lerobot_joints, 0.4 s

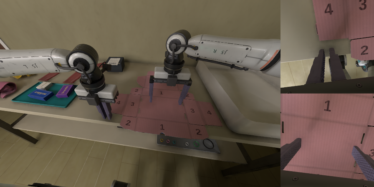R joints 102 18 -96 83 -78 90 -116, 489 -60 42, -1 -2 -100, 1 -100 2, 128. L joints 103 51 -97 122 -81 89 -108, 373 194 24, 0 0 -100, 2 -100 0, 13. Torso joints 195. Base. Head 9 43. Camera 152 13 389, 72 11 -68, 15 -99 0
{"right_j1.pos": 102.2, "right_j2.pos": 18.0, "right_j3.pos": -96.0, "right_j4.pos": 83.5, "right_j5.pos": -78.4, "right_j6.pos": 90.4, "right_j7.pos": -115.9, "right_grip.pos": 100, "left_j1.pos": 103.4, "left_j2.pos": 51.0, "left_j3.pos": -96.7, "left_j4.pos": 122.3, "left_j5.pos": -80.9, "left_j6.pos": 88.9, "left_j7.pos": -108.5, "left_grip.pos": 10, "t1.pos": 195.0, "forward.pos": 0.0, "left.pos": 0.0, "turn_left.pos": 0.0, "pan.pos": 8.6, "tilt.pos": 43.1}

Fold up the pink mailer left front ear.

{"right_j1.pos": 99.1, "right_j2.pos": 18.0, "right_j3.pos": -97.5, "right_j4.pos": 84.3, "right_j5.pos": -81.3, "right_j6.pos": 87.0, "right_j7.pos": -115.1, "right_grip.pos": 100, "left_j1.pos": 103.4, "left_j2.pos": 50.9, "left_j3.pos": -96.6, "left_j4.pos": 122.0, "left_j5.pos": -80.8, "left_j6.pos": 88.9, "left_j7.pos": -108.6, "left_grip.pos": 0, "t1.pos": 195.0, "forward.pos": 0.0, "left.pos": 0.0, "turn_left.pos": 0.0, "pan.pos": 8.6, "tilt.pos": 43.1}
